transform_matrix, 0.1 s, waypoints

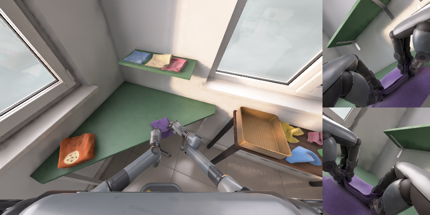R 526 -57 802, 43 51 -74, 61 44 66, 0, tips 16 37 123, 24 49 124, 6 49 125, -13 48 121. L 495 20 803, 68 -4 -74, -74 -5 -67, 0, tips 14 -38 124, 24 -49 125, 6 -51 126, -13 -47 121. Base. Head 0 50. Camera 125 0 1522, 64 0 -77, 0 -100 0
right matrix: -0.663 0.609 0.435 0.526 0.739 0.440 0.511 -0.057 0.120 0.660 -0.741 0.802; gripper: 0.000; thumb: 0.016 0.037 0.123; index: 0.024 0.049 0.124; middle: 0.006 0.049 0.125; ring: -0.013 0.048 0.121
left matrix: 0.013 -0.737 0.676 0.495 -0.998 -0.053 -0.038 0.020 0.064 -0.674 -0.736 0.803; gripper: 0.000; thumb: 0.014 -0.038 0.124; index: 0.024 -0.049 0.125; middle: 0.006 -0.051 0.126; ring: -0.013 -0.047 0.121
base: 0.000 0.000 0.000
head: 0.001 0.881

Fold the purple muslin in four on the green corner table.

right matrix: -0.663 0.607 0.437 0.530 0.739 0.440 0.510 -0.055 0.117 0.662 -0.741 0.800; thumb: 0.021 0.065 0.111; index: 0.023 0.032 0.117; middle: 0.006 0.040 0.120
left matrix: 0.013 -0.729 0.684 0.501 -0.998 -0.047 -0.030 0.022 0.054 -0.683 -0.729 0.802; thumb: 0.021 -0.070 0.109; index: 0.022 -0.032 0.116; middle: 0.006 -0.039 0.119; ring: -0.012 -0.047 0.121
head: 0.007 0.879
